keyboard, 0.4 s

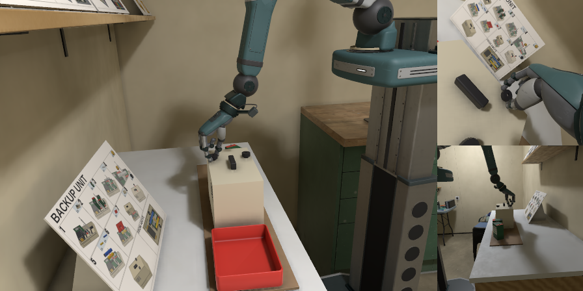R -36 403 1008, -1 100 2, -96 0 -27, 3, tips 0 33 124, 30 60 126, 7 44 72. Camera 587, -2 35 94, 100 5 0

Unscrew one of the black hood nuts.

> z13 thumb 15 -9 0 index -15 8 0
